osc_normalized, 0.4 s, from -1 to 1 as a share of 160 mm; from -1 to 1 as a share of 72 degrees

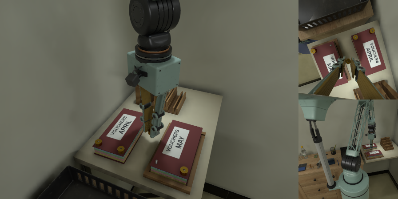R 597 -365 88, 1 -1 -100, 90 -44 1, 21. Camera 423 61 510, 33 -76 -57, -92 -40 1

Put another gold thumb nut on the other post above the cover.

[-0.162, 0.261, 0.002, 0.002, 0.002, 0.504, 0.86]
